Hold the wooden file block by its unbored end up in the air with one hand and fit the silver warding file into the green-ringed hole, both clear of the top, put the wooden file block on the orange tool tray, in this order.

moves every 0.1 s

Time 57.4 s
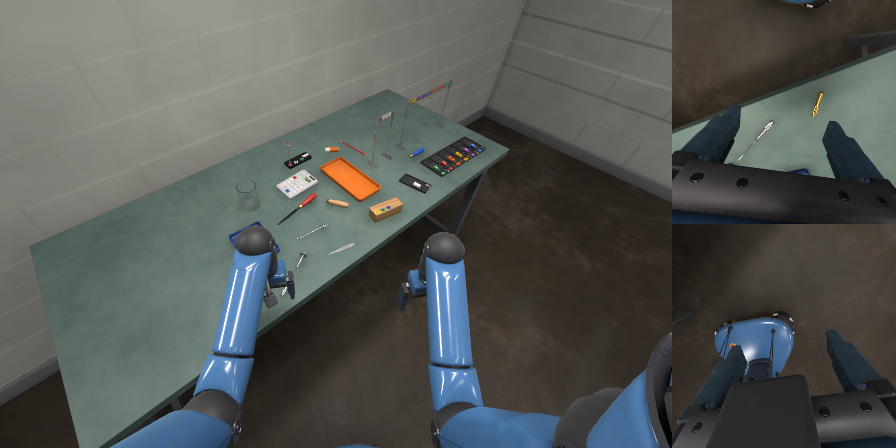C549 R552684345500600500599500514094e549649269 L456684349500600500401500486094e446643272

hold
B501499500
B503498500
B506496499
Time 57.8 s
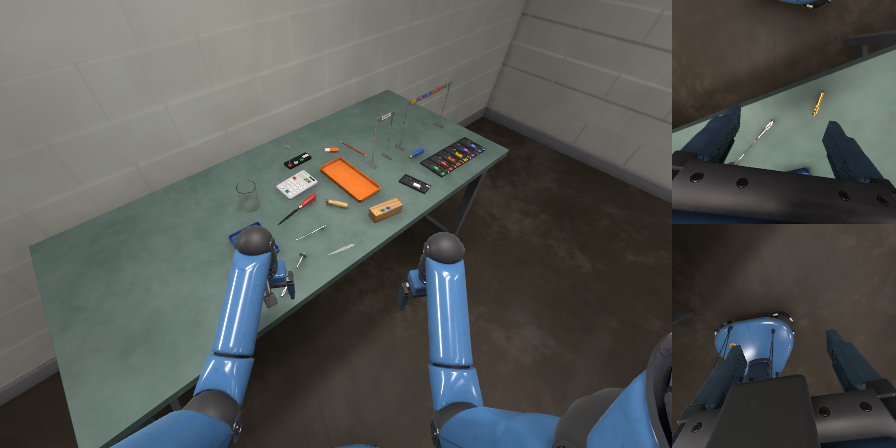C549 R553684345500600500599500514094e549649269 L456684350500600500401500486094e446643272

B510494498
B513492498
B516490498
B518488498
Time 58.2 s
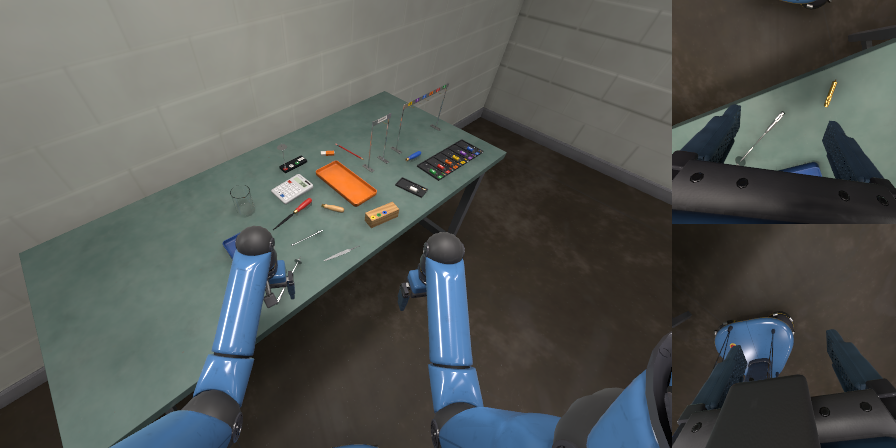C549 R553684345500600500599500514094e549649268 L456684350500600500401500486094e446643271

B521486498
B524485497
B526483496
B528482496
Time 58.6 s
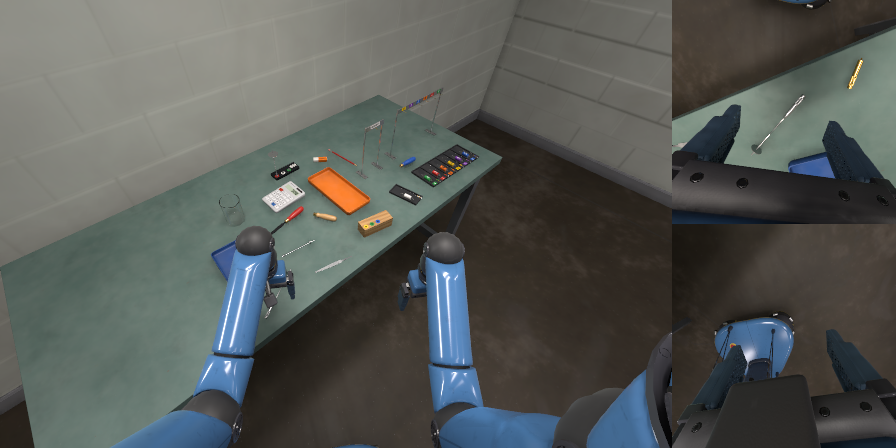C549 R553684345500600500599500514094e549649267 L456684350500600500401500486094e446643271

B530480496
B532479496
B534478496
B535477495
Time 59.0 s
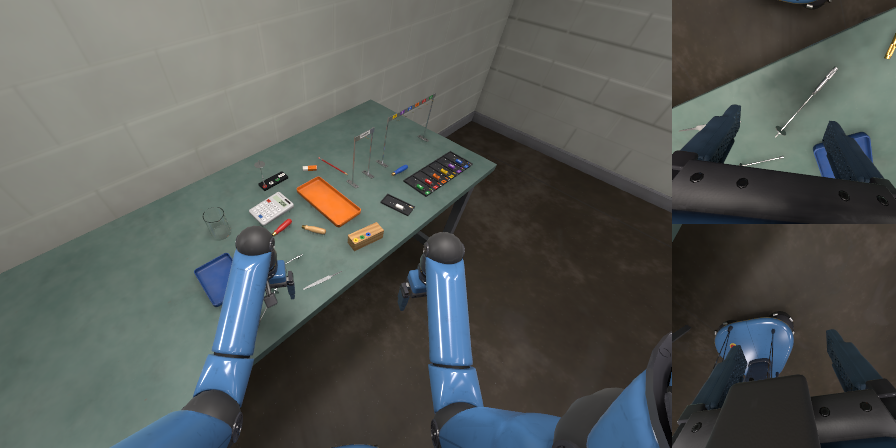C549 R552684345500600500599500514094e548649267 L456684350500600500401500486094e445643270

B536476495
B537476495
B538476495
R500500500 L500500500 B538475495
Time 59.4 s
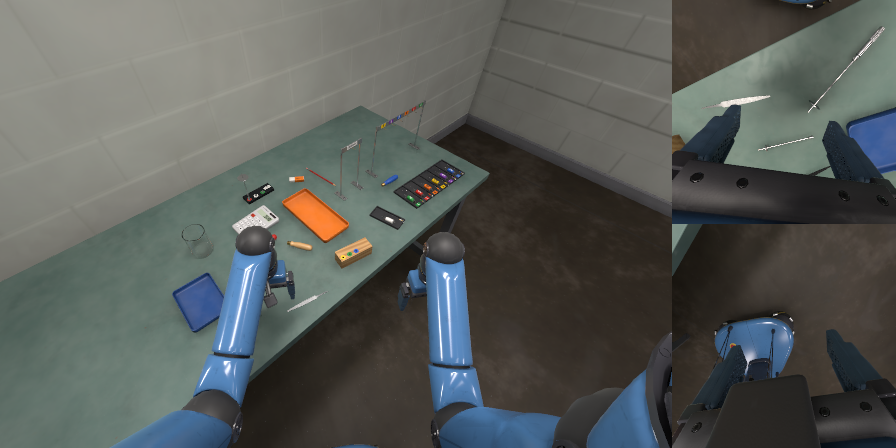C549 R552684345500600500599500514094e548649267 L456684350500600500401500486094e445643270

B538475495
B537476495
B537476495
B536476495
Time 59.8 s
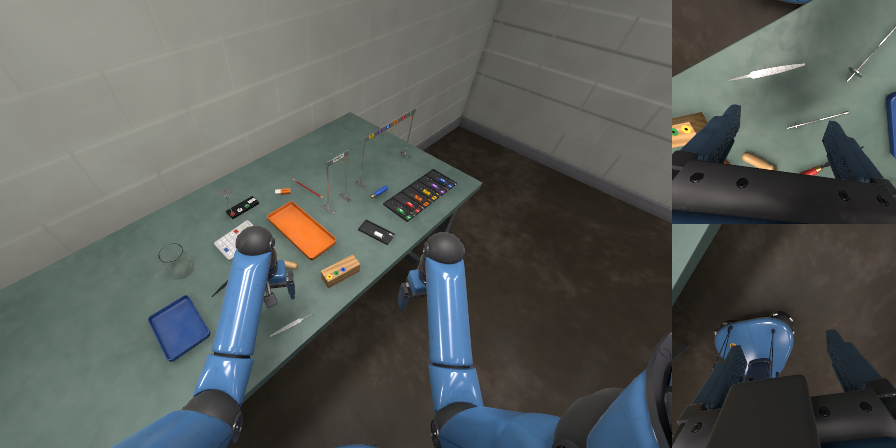C549 R553684345500600500599500514094e548649266 L456684350500600500401500486094e445643270

B535477496
B534478496
B533479496
B531480496
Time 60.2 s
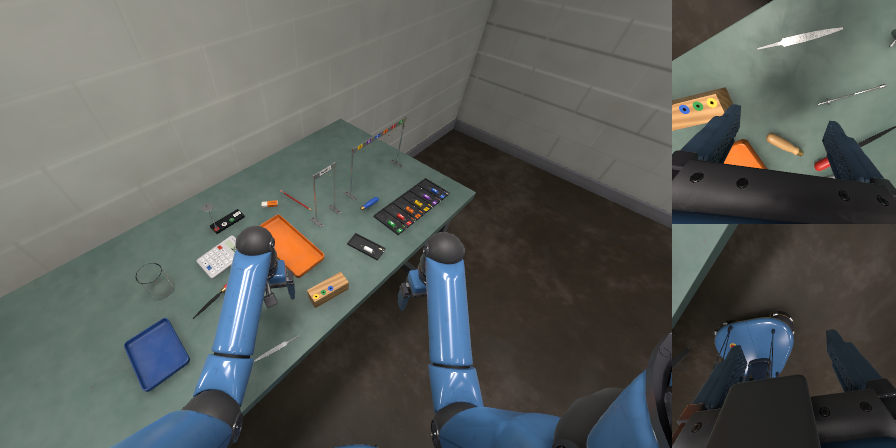C549 R552684345500600500599500514094e548649267 L456684349500600500401500486094e445643270

B529481496
B527483496
B524485497
B522486497
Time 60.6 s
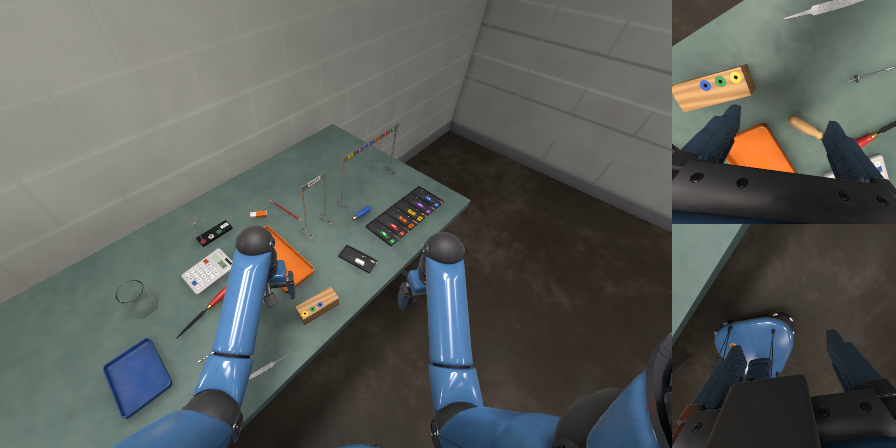C549 R552684345500600500599500514094e548649267 L456684349500600500401500486094e445643270

B519487497
B516489498
B513492498
B511494499
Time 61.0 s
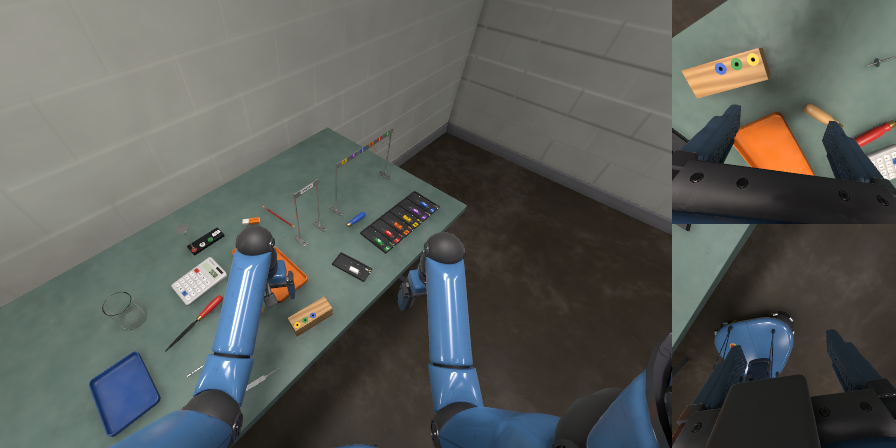C549 R552684345500600500599500514094e549649268 L455684349500600500401500486094e445643271

B507495499
B504497499
hold
hold
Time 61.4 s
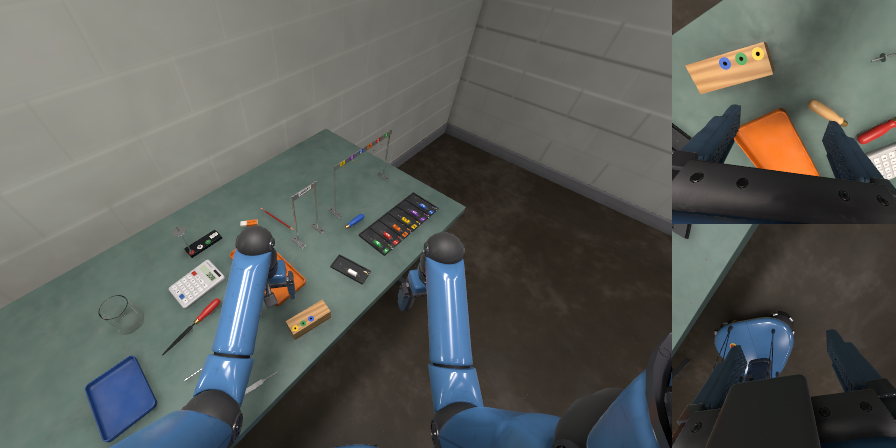C549 R552684345500600500599500514094e549649268 L456684349500600500401500486094e446643272

hold
hold
hold
hold
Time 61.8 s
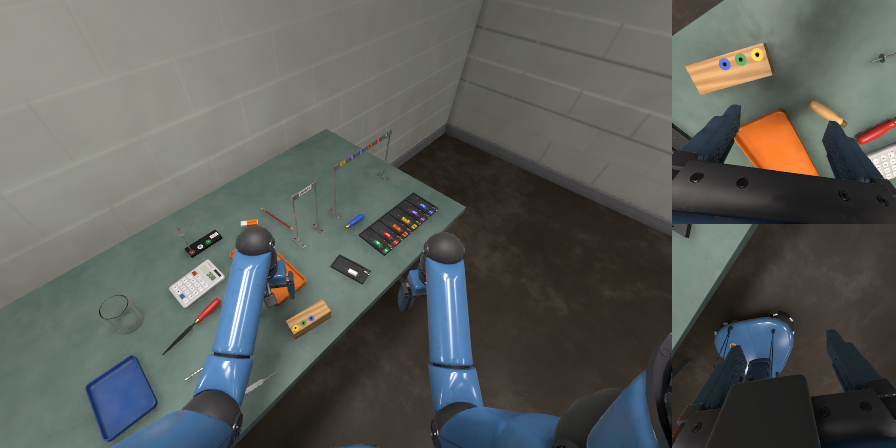C549 R553684345500600500599500514094e549649269 L456684350500600500401500486094e446643272

R499500502502500502470 L503500500500496501479
R497500504504501504500 L505500500501491501500
R495500507503502508500 L508500500501486502500
R493500509501502511500 L510500500501483503500
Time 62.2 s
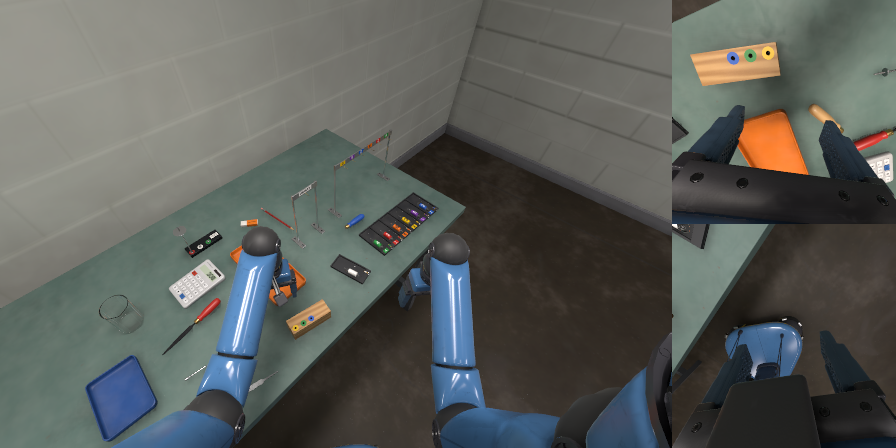C549 R551684347491600504599508512073e550649269 L458684350497600501405498470079e447643272

R492500511501502512500 L511500501501482503500
R492500512501502513500 L511501501501481502500
R492500512501502513500 L511501500501481502500
R492500511502502513500 L511500500501482503500
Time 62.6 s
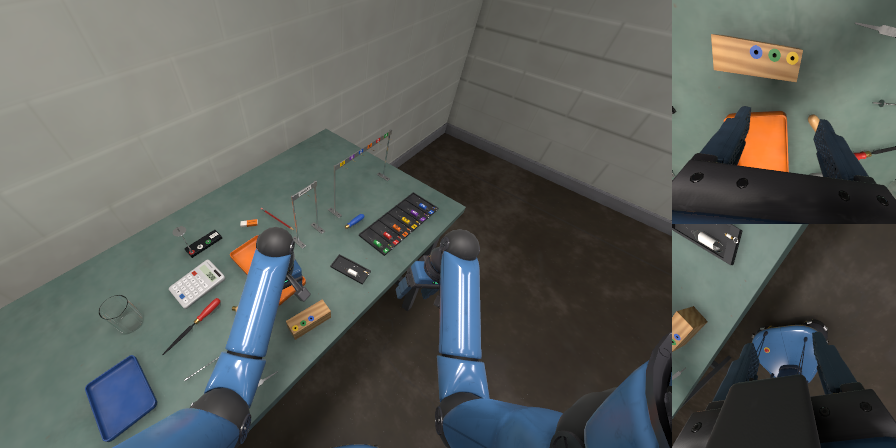C549 R547684352472596506596527510064e552648272 L463684350493600501417495444073e450643273

R492499511503502513500 L511500500502482503500
R492499511503502513500 L511500500502481502500
R492499511503503512500 L511500499501482502500
R493500511502503512500 L511501500501482503500
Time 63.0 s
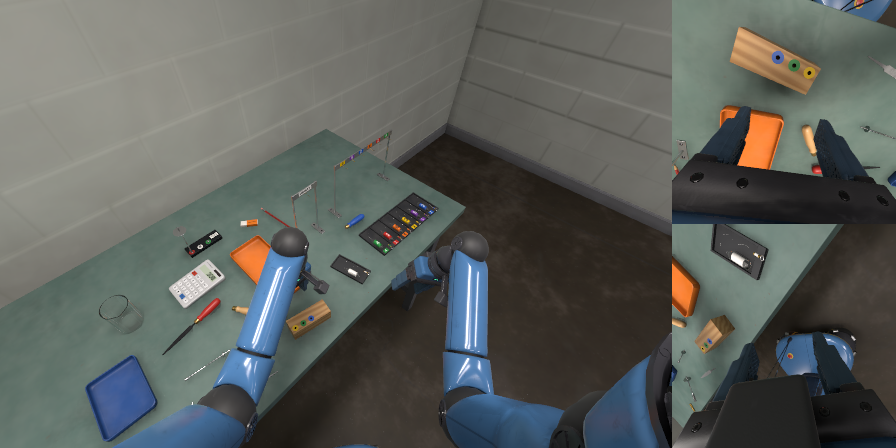C549 R544684357455589511589545507064e553648274 L468684350489599501436493423073e452642274

R493500512502502513500 L510501500501481503500
R492499512503502513500 L511501500501481502500
R492498511503503512500 L511500500501482502500
R493498511503503512500 L510501500501482503500
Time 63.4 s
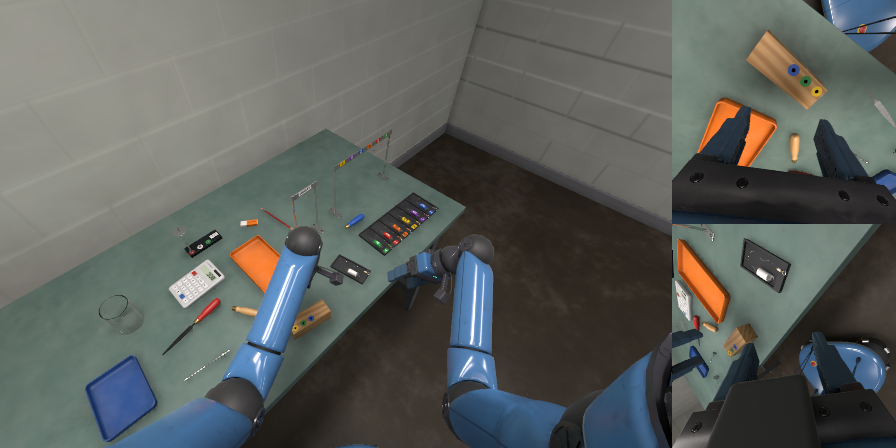C549 R540684363439578516579561506064e555647276 L473685350485599498461492408073e455640276

R493498511503502513500 L511501499502482503500
R493499511502502513500 L511501499502482502500
R493499511502502513500 L511501500501482502500
R493498511503503512500 L511501500501482503500
